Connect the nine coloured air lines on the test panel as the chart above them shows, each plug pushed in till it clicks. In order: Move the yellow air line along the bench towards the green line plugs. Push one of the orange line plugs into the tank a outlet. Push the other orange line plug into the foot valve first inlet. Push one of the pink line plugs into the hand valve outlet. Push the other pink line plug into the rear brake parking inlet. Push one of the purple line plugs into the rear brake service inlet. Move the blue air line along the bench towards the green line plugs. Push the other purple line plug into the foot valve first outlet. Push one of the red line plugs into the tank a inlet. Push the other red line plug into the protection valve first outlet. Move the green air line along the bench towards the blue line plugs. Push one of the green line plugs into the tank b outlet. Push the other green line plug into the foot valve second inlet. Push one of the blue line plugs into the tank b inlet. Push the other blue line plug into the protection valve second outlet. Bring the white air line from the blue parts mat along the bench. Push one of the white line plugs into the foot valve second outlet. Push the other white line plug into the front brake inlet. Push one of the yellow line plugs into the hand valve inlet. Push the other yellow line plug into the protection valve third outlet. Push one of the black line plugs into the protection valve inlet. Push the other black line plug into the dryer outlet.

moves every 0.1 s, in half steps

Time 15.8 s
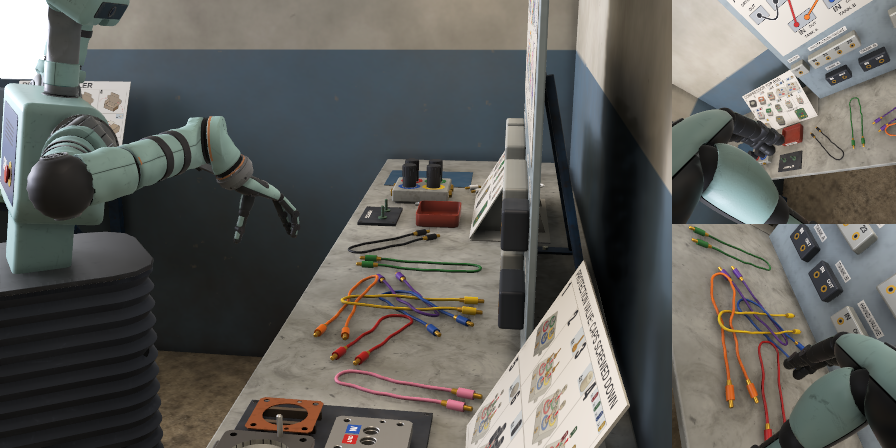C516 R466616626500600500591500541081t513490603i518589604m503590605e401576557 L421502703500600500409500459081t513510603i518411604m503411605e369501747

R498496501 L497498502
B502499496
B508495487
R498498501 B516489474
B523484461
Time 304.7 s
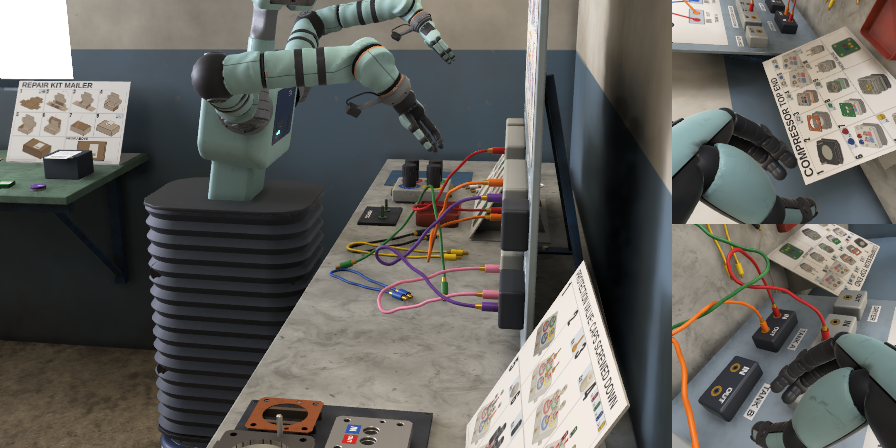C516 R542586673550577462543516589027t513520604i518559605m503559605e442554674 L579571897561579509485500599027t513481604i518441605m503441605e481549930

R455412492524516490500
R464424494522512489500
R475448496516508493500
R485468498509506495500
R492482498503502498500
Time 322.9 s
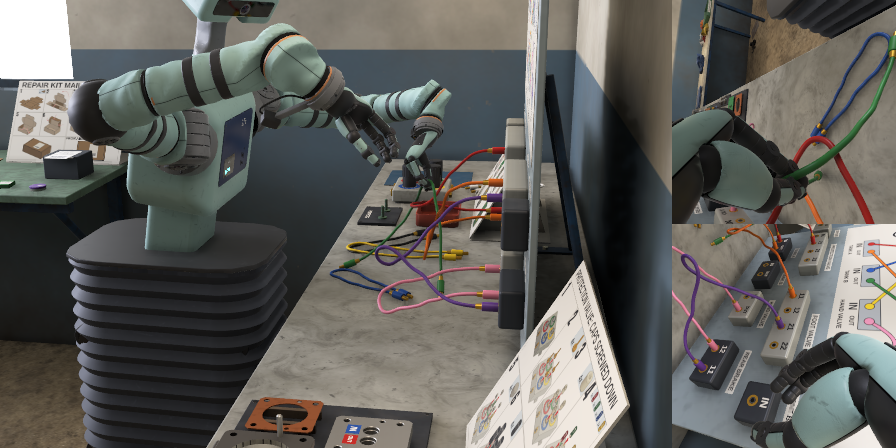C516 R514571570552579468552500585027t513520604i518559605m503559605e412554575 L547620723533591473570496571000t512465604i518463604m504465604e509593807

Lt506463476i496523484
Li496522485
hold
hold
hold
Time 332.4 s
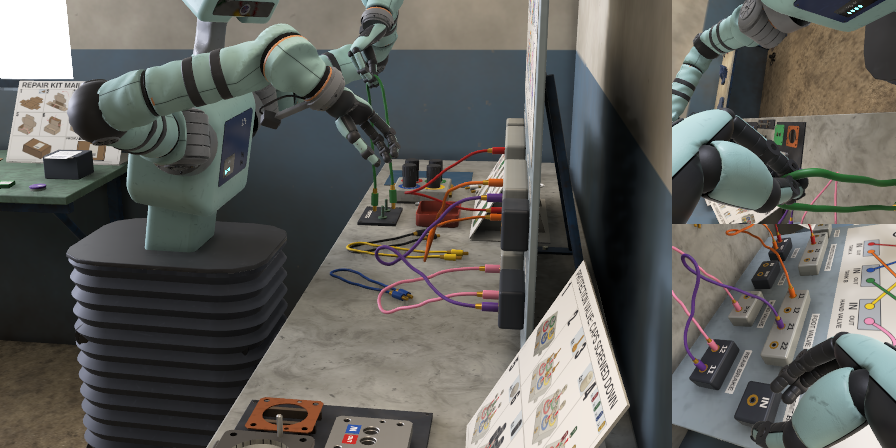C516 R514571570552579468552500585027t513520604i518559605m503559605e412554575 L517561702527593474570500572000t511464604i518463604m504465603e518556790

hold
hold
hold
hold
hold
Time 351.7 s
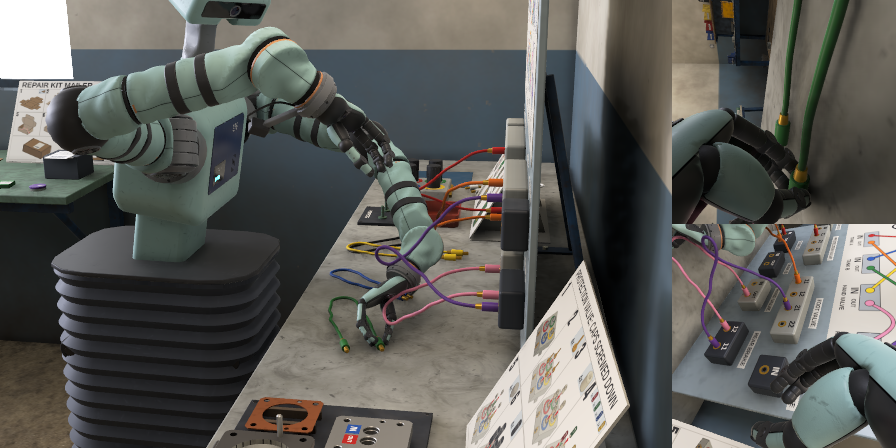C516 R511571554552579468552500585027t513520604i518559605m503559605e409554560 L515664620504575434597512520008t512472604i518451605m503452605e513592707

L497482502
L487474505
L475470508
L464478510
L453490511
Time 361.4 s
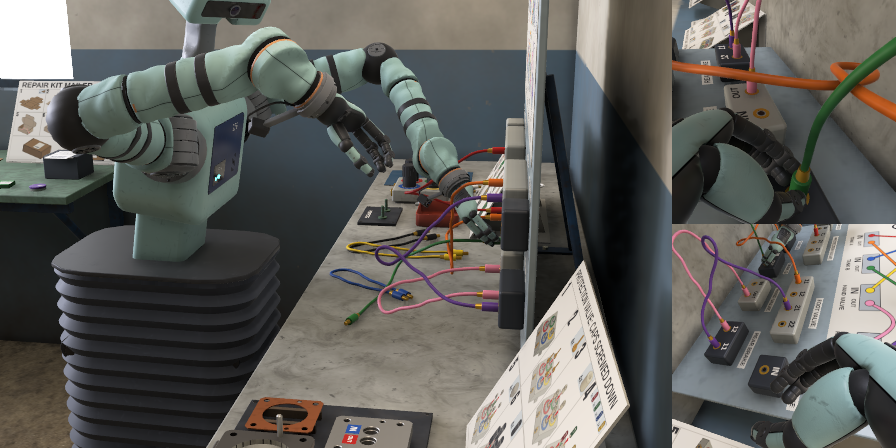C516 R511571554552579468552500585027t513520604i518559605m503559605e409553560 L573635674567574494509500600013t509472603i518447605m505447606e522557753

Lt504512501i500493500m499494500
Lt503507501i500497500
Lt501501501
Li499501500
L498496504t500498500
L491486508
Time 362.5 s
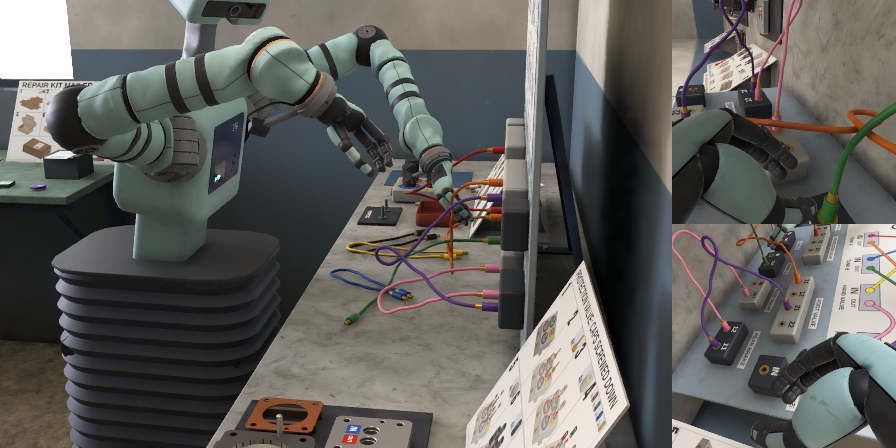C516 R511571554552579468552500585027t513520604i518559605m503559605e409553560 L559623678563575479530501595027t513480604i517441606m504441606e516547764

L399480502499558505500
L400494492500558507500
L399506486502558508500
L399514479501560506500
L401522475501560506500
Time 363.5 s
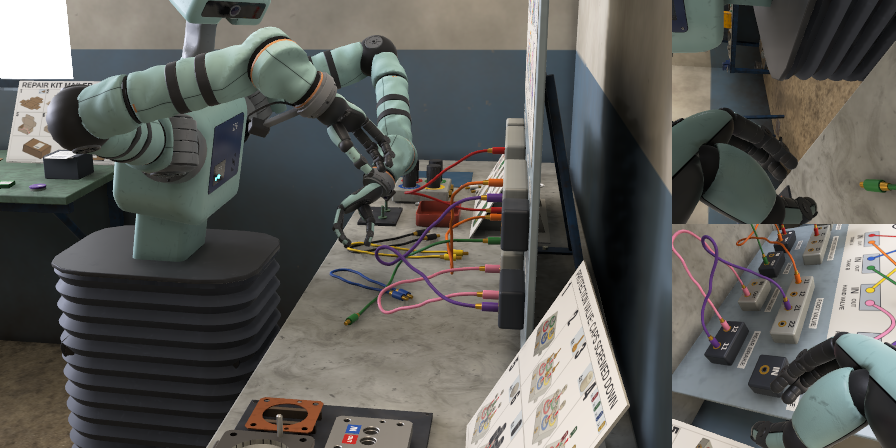C516 R511571554552579468552500585027t513520604i518559605m503559605e409553560 L505634664504580441598507517027t513480604i517441606m504441606e521554748

L448564447505558504500
L474570444504558502500
L511564452503558501500
L539550468503554501500
L538530482504538500500
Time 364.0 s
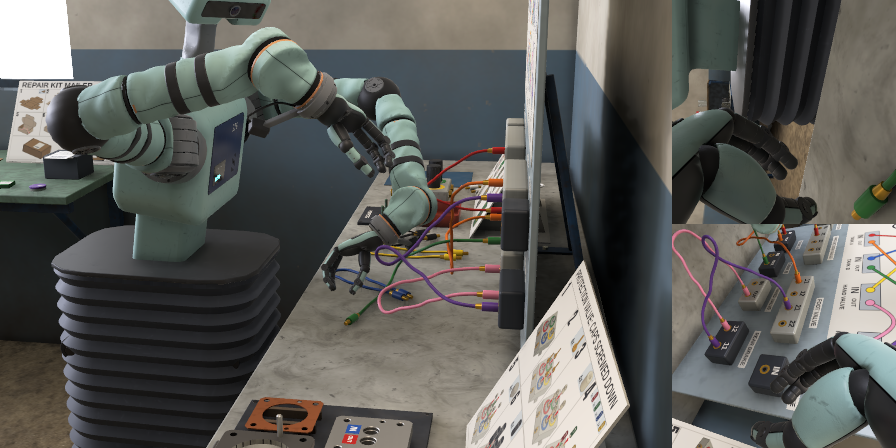C516 R511571554552579468552500585027t513520604i518559605m503559605e409553560 L502651650470582451592511462027t513480604i517441606m504441606e520574717

L527514491503522498500
L513504499501510497500
hold
hold
L499496503500500500500
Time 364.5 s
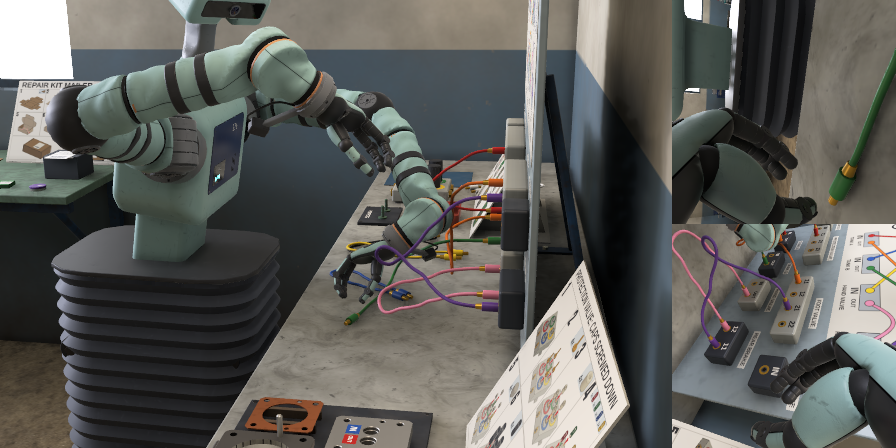C516 R511571554552579468552500585027t513520604i518559605m503559605e409553560 L505654649466583456588511453027t513480604i517441606m504441606e517578711

hold
L499498503
L499500503
L499514503
L499528503499502498500
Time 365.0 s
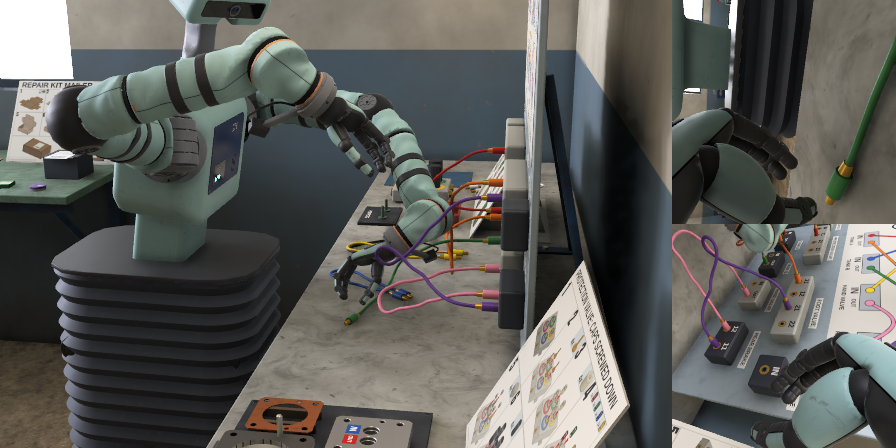C516 R511571554552579468552500585027t513520604i518559605m503559605e409553560 L505654649466583456587511453027t513480604i517441606m504441606e516580710

L499532503499504498500
L498530504500504500500
L498524504
L498516501
L498510504
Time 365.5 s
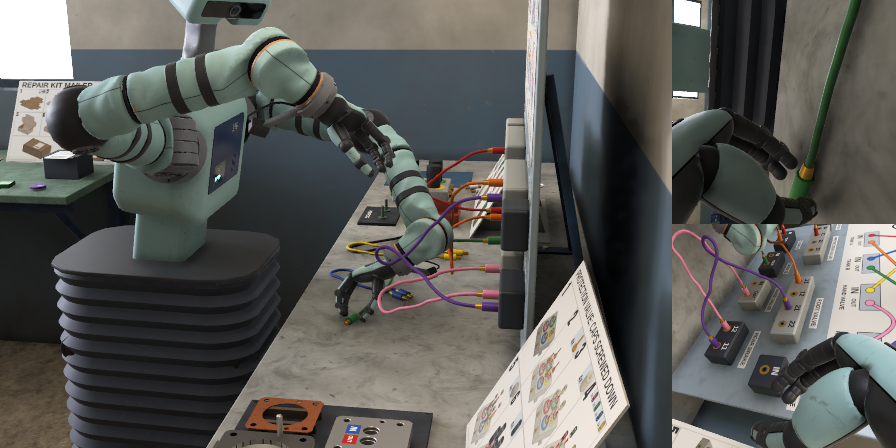C516 R511571554552579468552500585027t513520604i518559605m503559605e409553560 L505663649464583457586511450027t513480604i517441606m504441606e514587708

L498504504
hold
hold
Lt501498501i500504500m500504500
Lt501496501i500506500m500506500
Lt501496500i500506499m500506499
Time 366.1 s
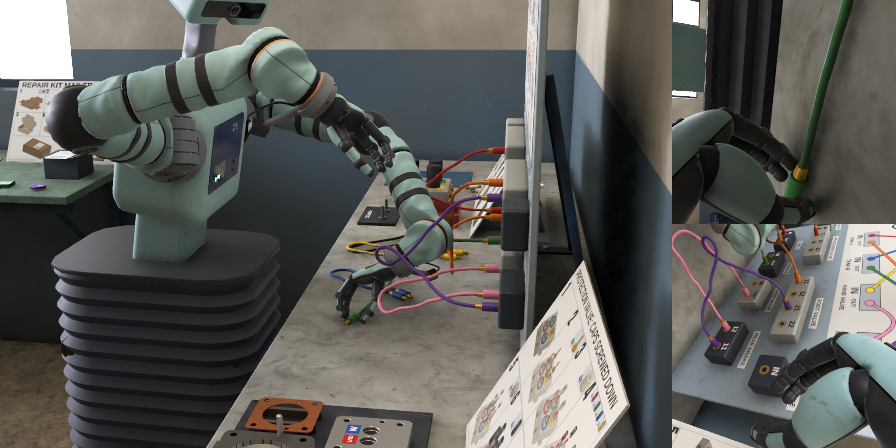C516 R511571554552579468552500585027t513520604i518559605m503559605e409553560 L506664649465583457586511451022t511479605i517444606m504444606e514587708

Lt502494500i500506500m500506500
Lt502493500i500505500m500506500
Li500505500m500505500
Li500506500m500506500
Lt501494498i500504499m500502499
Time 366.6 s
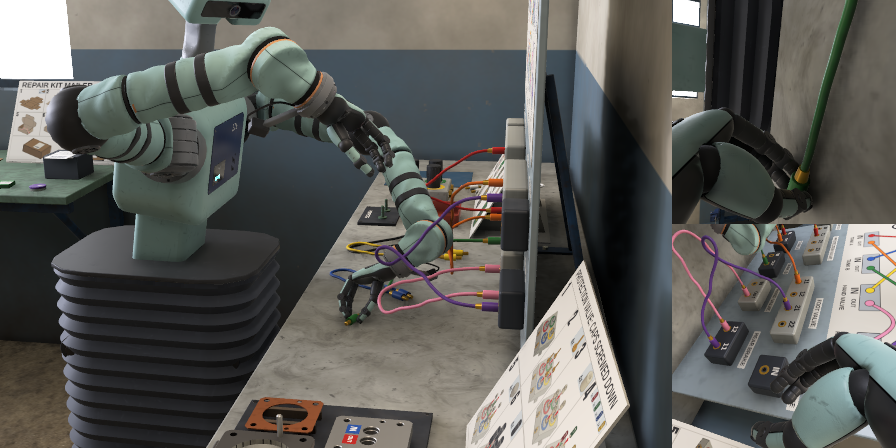C516 R511571554552579468552500585027t513520604i518559605m503559605e409553560 L505664649465583457586511451011t512474605i517450606m504451606e514587708

Lt502487496i500508497m500503498
L498500501t503480492i500512494m500505496
Lt503480492i500513494m500506496
Lt502480493i499514495m500507497
L499498503t502481493i499514495
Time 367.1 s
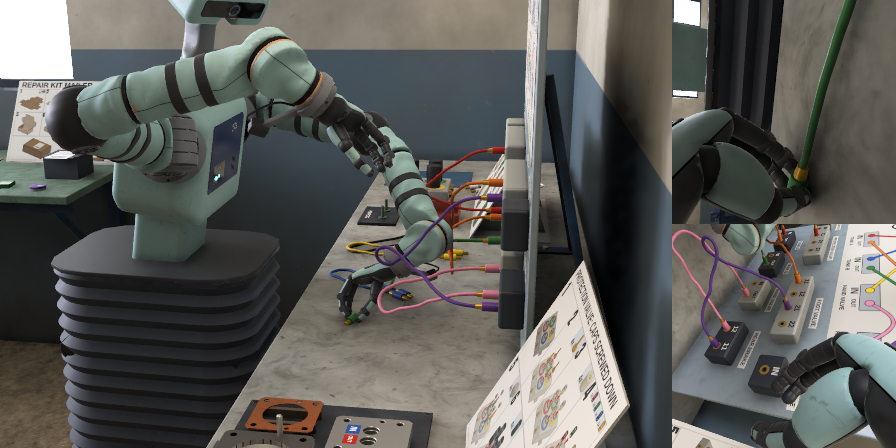C516 R511571554552579468552500585027t513520604i518559605m503559605e409553560 L505664649465583457586511451008t512471604i518450605m503451605e514587708

hold
Li499515494
hold
hold
L489490504499494498500e507482508
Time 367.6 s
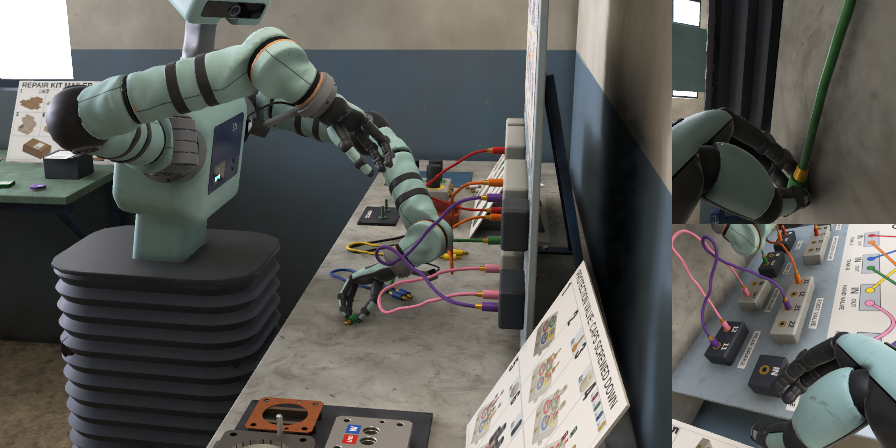C516 R511571554552579468552500585027t513520604i518559605m503559605e409553560 L506664649465583457586511450008t512471604i517450606m503451605e514587708

L476478507499484498500e520462525
L461456509499470498500t502483494i500514495e529440553
L448432510499458498500t502481493i500515494e530422570
L451414508499452498500e521414567
L462404502497450499500
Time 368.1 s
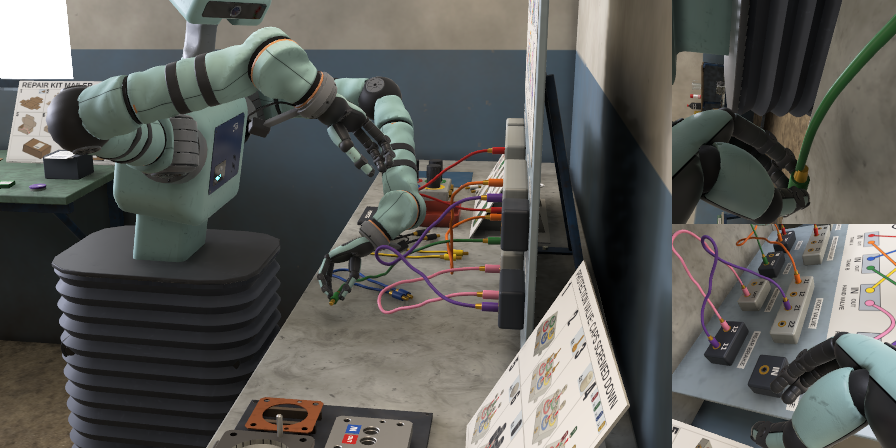C516 R511571554552579468552500585027t513520604i518559605m503559605e409554560 L496651650482583448597508479008t511472604i519451606m503452605e521569722

L486402492499450498500t503481493
L510404485499452498500
L531412482499452498500t504484494i498512495
L546420480499452498500t504486496i498510496m501505498
L558428480499452498500
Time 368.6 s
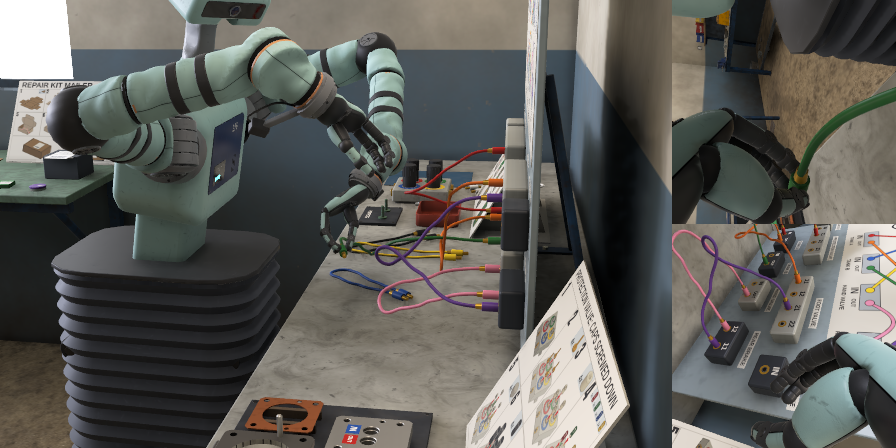C516 R511571554552579468552500585027t513520604i518559605m503559605e409554560 L501627646510583445596505526008t511472604i519451606m503452605e519549733

L566434482499452498500
L570440481499452498500t503484495
L573444482501450497500t503482494i499512496m500506498
L577448485502450496500t504481493i499513495
L580450485501452497500t504480492i498514494m500507497
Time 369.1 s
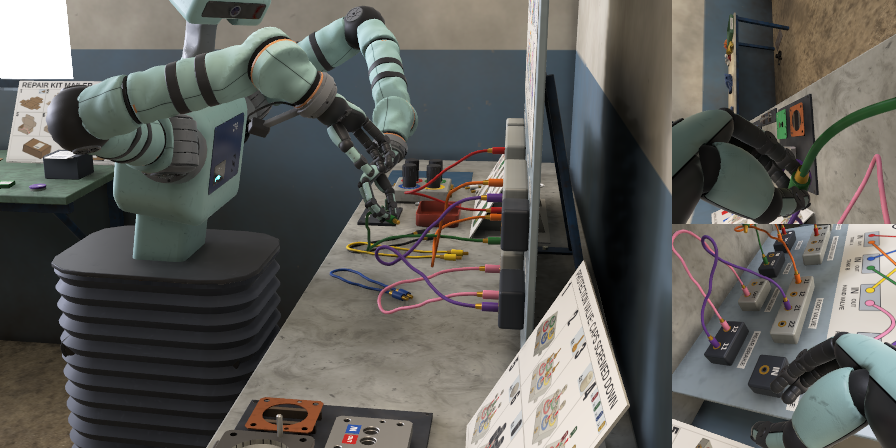C516 R511571554552579468552500585027t513520604i518559605m503559605e409554560 L523611641535583457574504567008t511472605i519451606m503452606e512535734

L580454485501452497500
L582458486502450496500
L586462484502450496500
L586466484502452496500
L580474485502456496500
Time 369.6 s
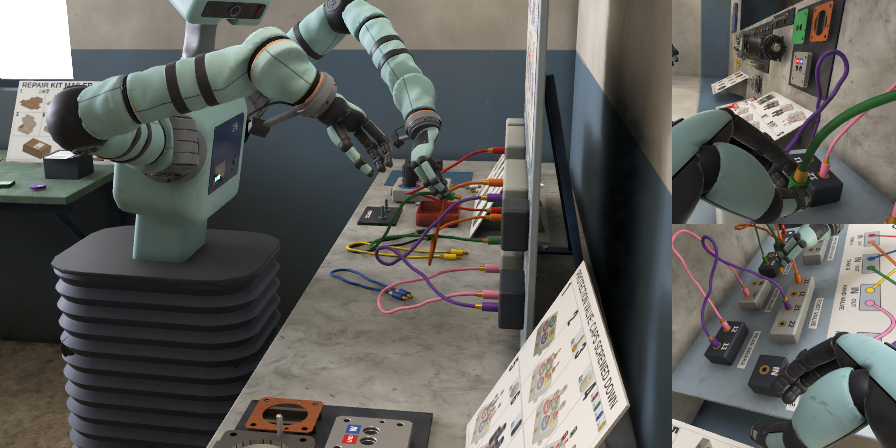C516 R511571554552579468552500585027t513520604i518559605m503559605e409554560 L547601636551583479536501593008t512472604i516451606m503452605e503527722

L569482487502464496500
L546490491501478497500
L527494495
L513496502
Lt502483494i501512495m501505498
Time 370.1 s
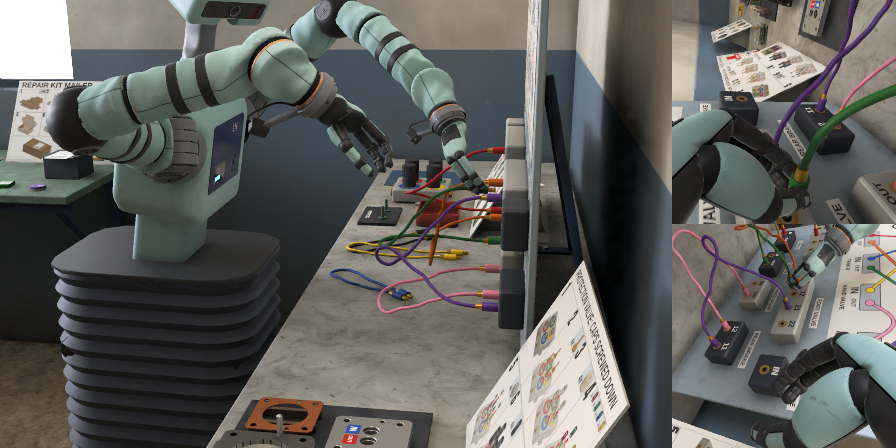C516 R511571554552579468552500585027t513520604i518559605m503559605e409554560 L559598634555583489519500598008t512472604i516451606m503452605e500528712

L497498502502498499500t502486495i501510496m501504498
hold
Li499511496
hold
hold
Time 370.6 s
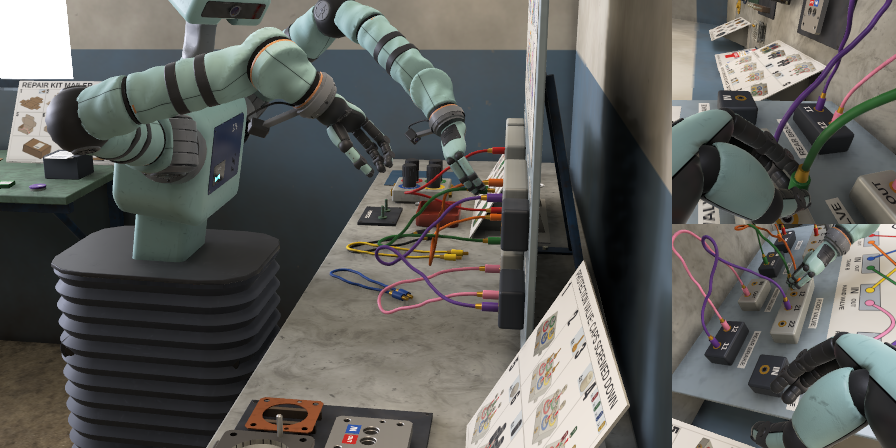C516 R511571554552579468552500585027t513520604i518559605m503559605e409554560 L559598634555583490519499598008t512472604i517451606m503452605e499528711

hold
hold
L498496504
hold
hold
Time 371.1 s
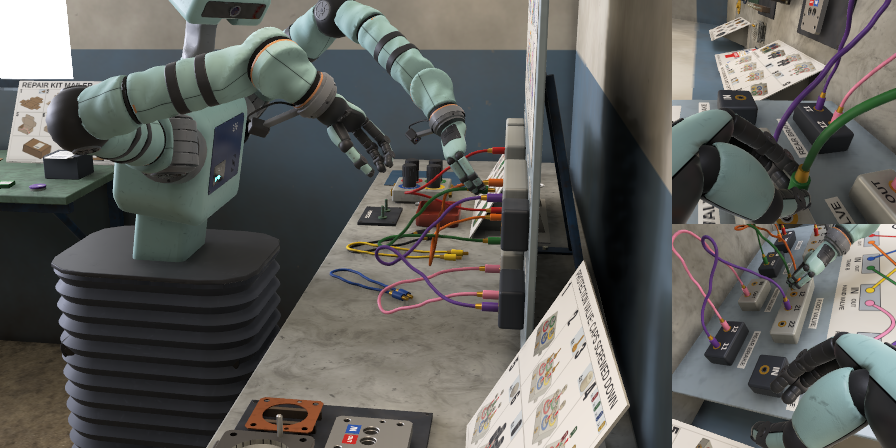C516 R511571554552579468552500585027t513520604i518559605m503559605e409554560 L559598634555583490519499598008t512473604i517451606m504452605e499528712

hold
hold
hold
hold
hold
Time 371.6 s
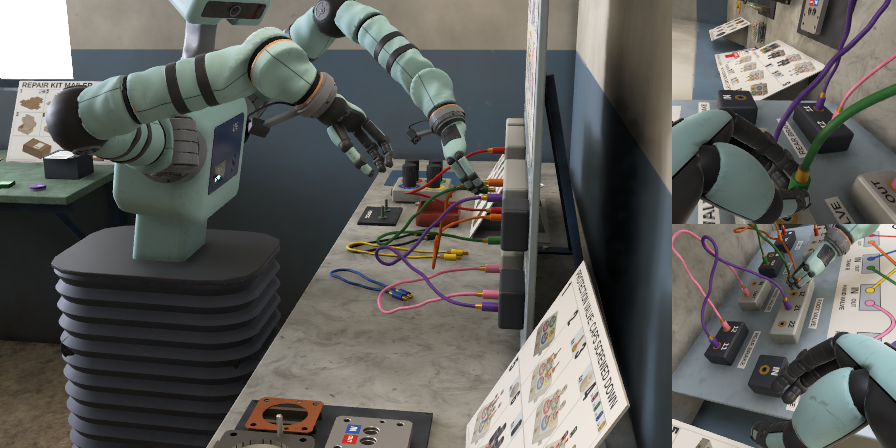C516 R511571554552579468552500585027t513520604i518559605m503559605e409554560 L559598634555583490519499598008t512473604i517451606m504452605e499528712

hold
hold
hold
hold
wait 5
L506498499498496497500
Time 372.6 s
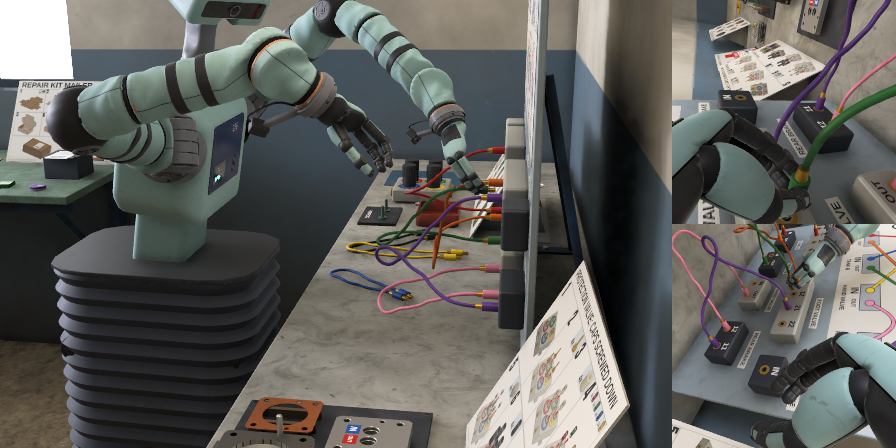C516 R511571554552579468552500585027t513520604i518559605m503559605e409554560 L559598634555583490519499598008t512473604i517451606m504452605e499528712

L511498496498494492500t501485496m500503499
L512496497499496494500
L509496499
L507496500
L505496501
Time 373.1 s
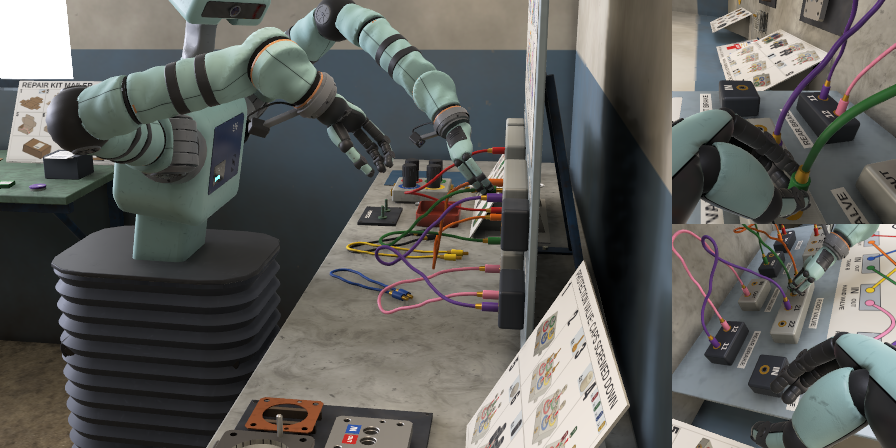C516 R511571554552579468552500585027t513520604i518559605m503559605e409554560 L562599633558581491516500599008t511472605i517451606m503452605e499530710

L505498501t502484495m501504499
L503498501t502482493i500512495m501504498
L501498502t502481492i500514494m500505498
Lt502480492
Li498514494
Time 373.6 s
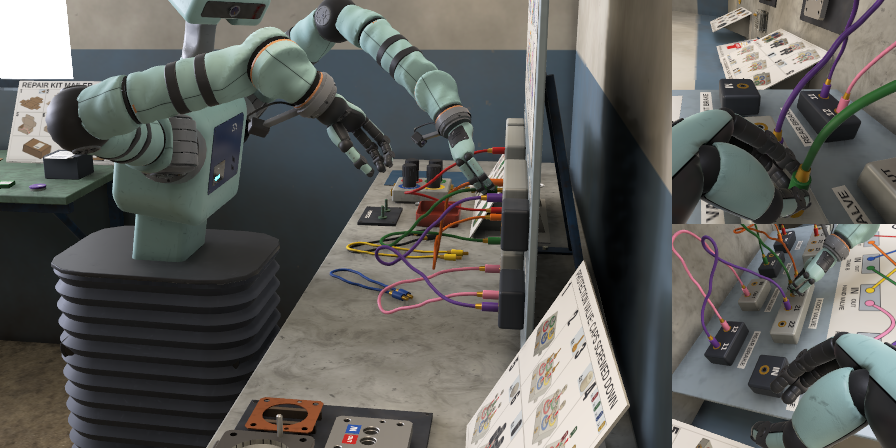C516 R511571554552579468552500585027t513520604i518559605m503559605e409554560 L563598633558581491516500599008t512472604i519451605m503452605e499530709

Lt502476490i497516492m500507497
L504498502t505465482i498524487m501511495
L508498502t506463479i500526486m501512494
L513498502t506463479
L514498503
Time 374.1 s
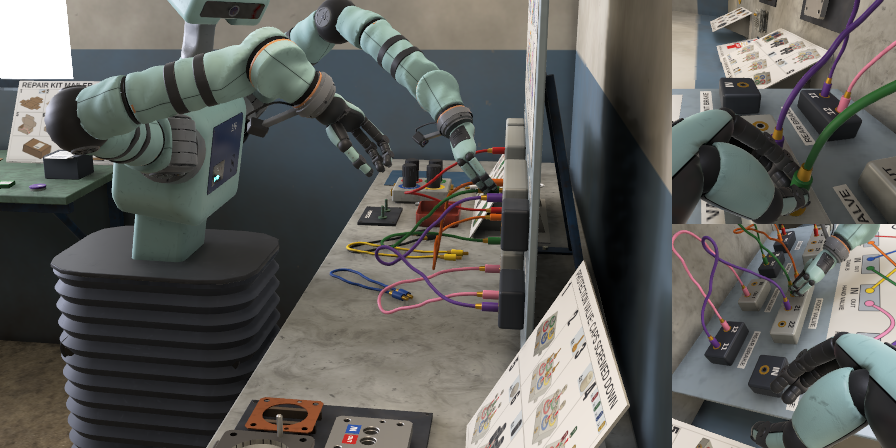C516 R510571554552579468552500585027t513520604i518559605m503559605e409554560 L564598633558581491516500599006t512471604i517452605m503453605e500531709

L514498503
L515500502
L515502502
L516502504
hold
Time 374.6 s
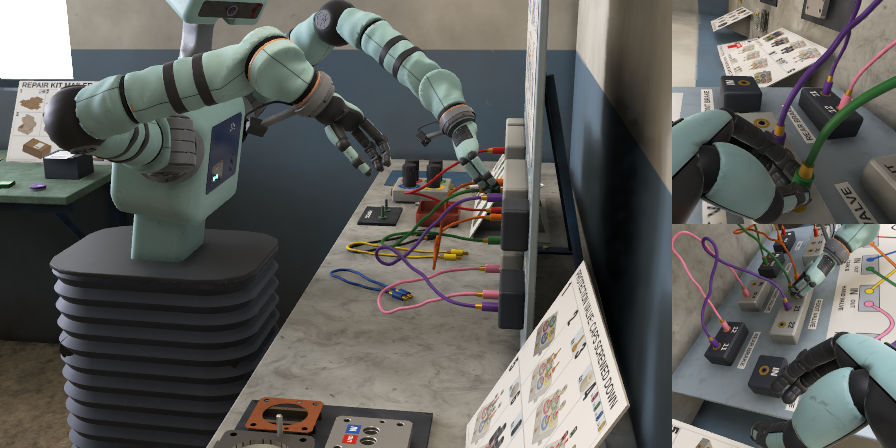C516 R510571554552579468552500585027t513520604i518559605m503559605e409553560 L565598633558581491516500599006t514471604i518451605m503452605e501533709

L517504506
L518504508t502464480i498527485
Lt505464479i498525487m501513493
hold
hold
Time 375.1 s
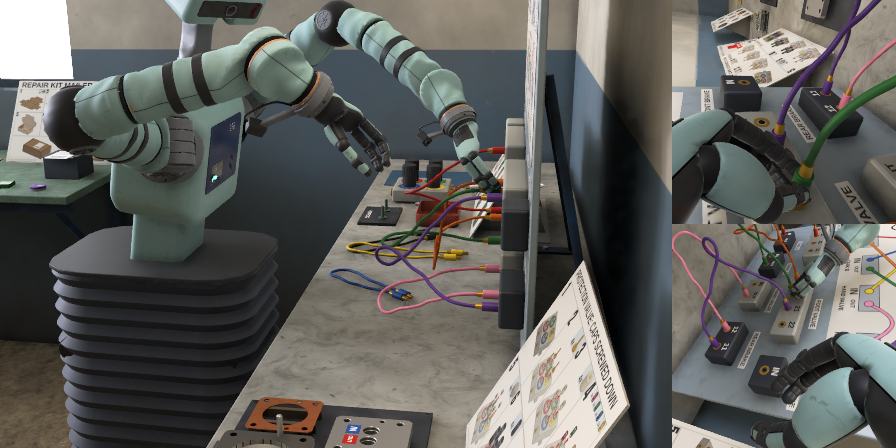C516 R510571554553579468552500585027t513520604i518559605m503559605e409553560 L565598633558581490516500599006t514470604i518451606m502452605e501533709

L517502506
L515500505
hold
L515500505499498498500
L515498505
L517498506
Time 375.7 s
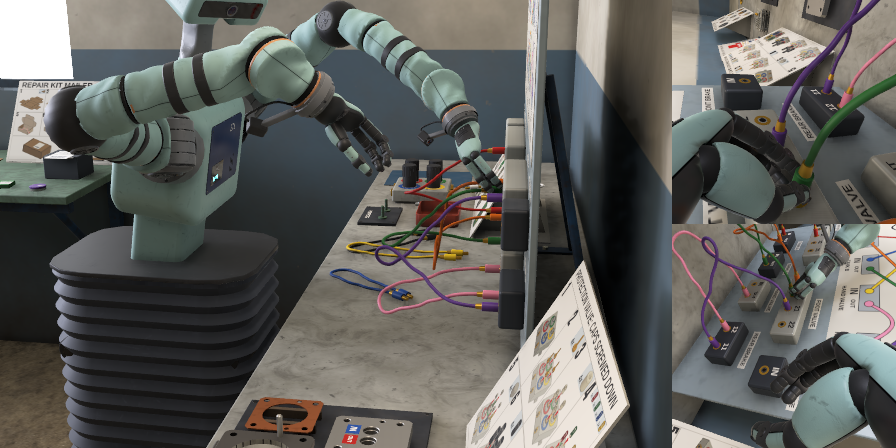C516 R510571554552579468552500585027t513520604i518559605m503559605e409554560 L566598633558581490516500599006t514470604i518451606m502452605e501533709

hold
hold
L509500504
L505500504
L498502504
L494502501
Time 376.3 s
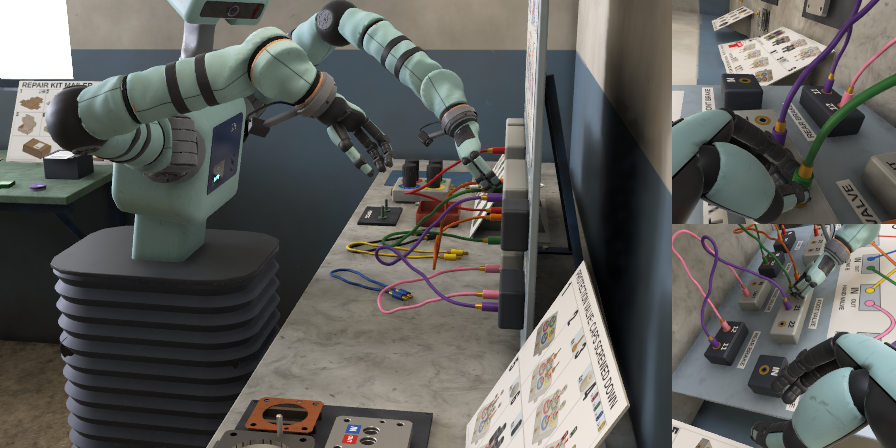C516 R511571554552579468552500585027t513520604i518559605m503559605e409553560 L566598633559580490516500599006t513470604i518451606m502452605e501532709

L494502501
L495500503
hold
hold
L497496502500500500500
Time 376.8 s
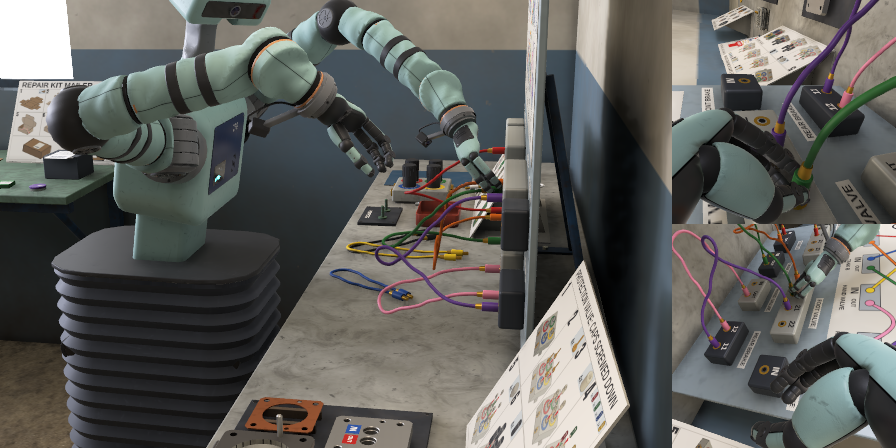C516 R511571554552579468552500585027t513520604i518559605m503559605e409554560 L565598633559580490515500599006t513470604i518451606m501453605e500532709

hold
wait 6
Lt506465480i498525487
Lt503482493i499513495m501506497
Lt500501500i499500500m500499500
Li500499500
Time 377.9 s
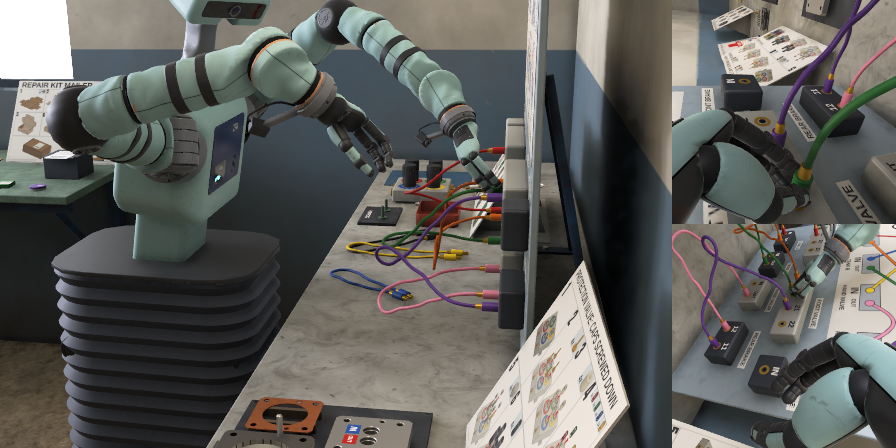C516 R511571554552579468552500585027t513520604i518559605m503559605e409554560 L565598632559580491516500599007t512471604i518450606m501453605e500531709

Lt500501500i500498500m500498500
Lt500501499m500497500
Lt500502499i500497499m499496500
Lt501507499i500492499m500490500
Lt501508500m501491500
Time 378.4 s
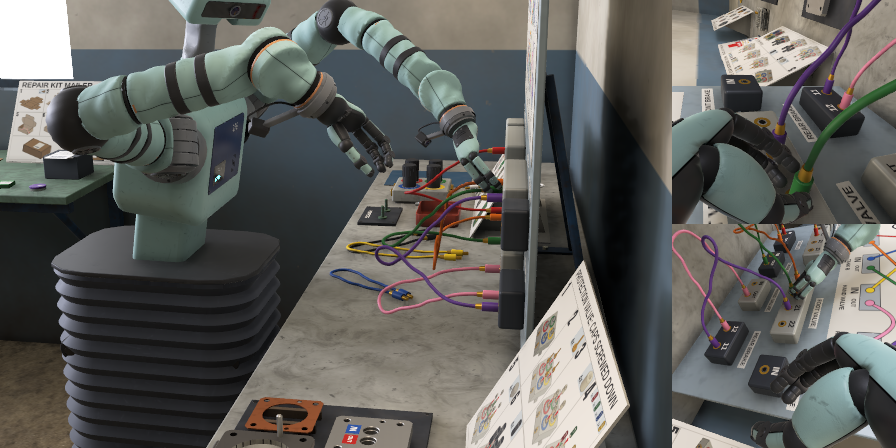C516 R511571554552579468552500585027t513520604i518559605m503559605e409554560 L565598632559580491516500599020t513477604i518444605m501445605e500531709

Lt500505500i500495500m502493500
Lt500502501
L495490508
L489480513
L477464528
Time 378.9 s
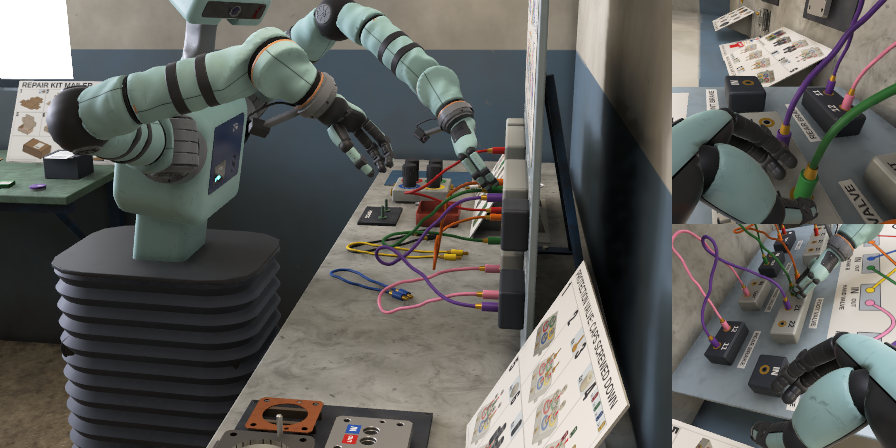C516 R511571554552579468552500585027t513520604i518559605m503559605e409554560 L564595634559580491516500599028t513481605i518441605m503441605e499530710

L464446549
L464442573
L472454591
L484468602
L493478606
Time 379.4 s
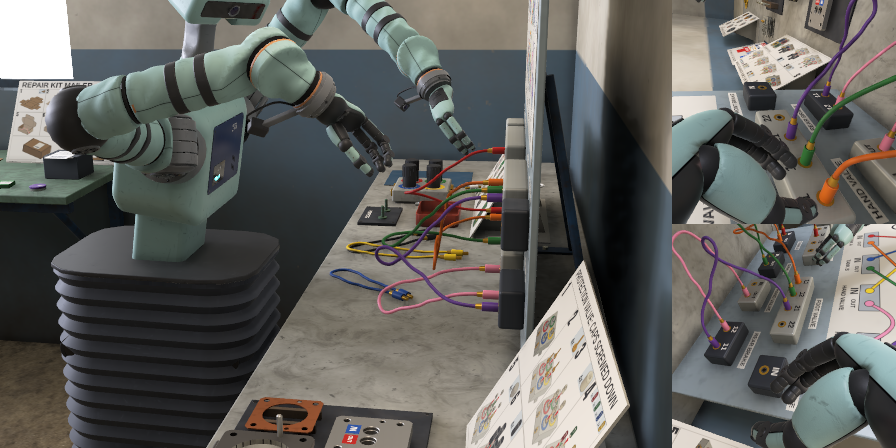C516 R511571554552579468552500585027t513520604i518559605m503559605e409554560 L557584656559580490516501599028t513481605i518441605m503441605e494515730

L497486609
L498490610
L497488609
L498490610
L500490609500498500500e489514599
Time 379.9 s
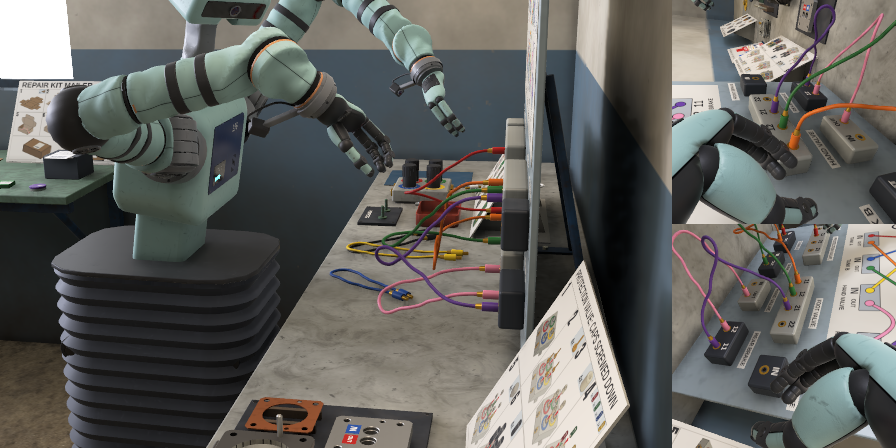C516 R511571554552579468552500585027t513520604i518559605m503559605e409554560 L556581685559580490516501599028t513481605i518441605m503441605e490512756

L500492609500494500500e489528611
L501492611503492501500e483536608
L501492611503490501500e477542602
L501490611502488499500e473550600
L499488608502490499500e469556593
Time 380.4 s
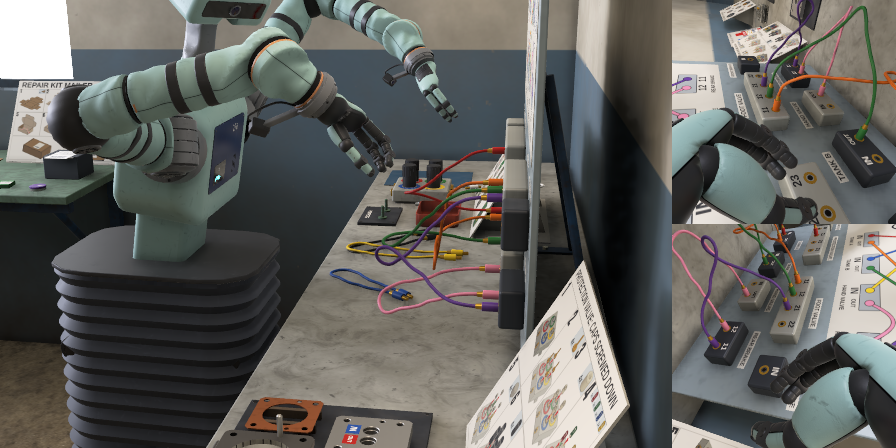C516 R511571554552579468552500585027t513520604i518559605m503559605e409554560 L557579715561579494508501600028t513481605i518441605m503440605e484523786

L500490609501490502500e467564585
L500490609501488502500e465574579
L502488608502488499500e466580572
L502488608502488499500e468582561
L499486608503488501500e469576549
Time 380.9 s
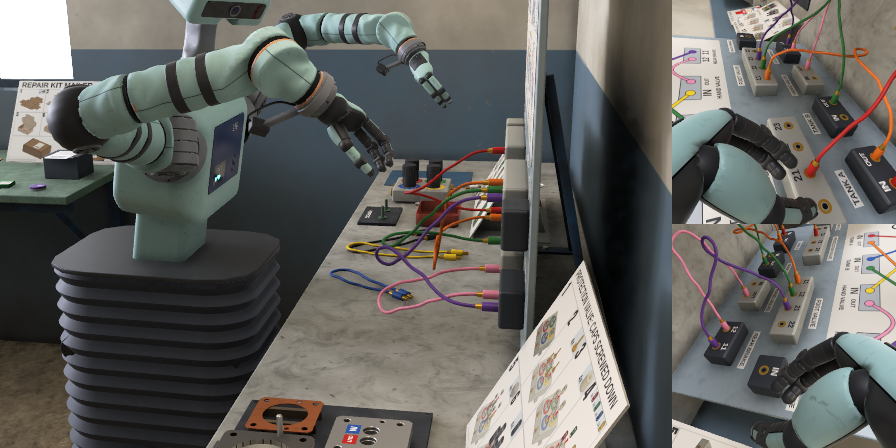C516 R511571554552579468552500585027t513520604i518559605m503559605e409554560 L557577741561579499500501600028t513481605i518441605m503440605e474544808

L499486608503488501500
L500484609502488499500
L499482608500488500500
L497482602501488502500e472524512
L498482590503488501500e476506507
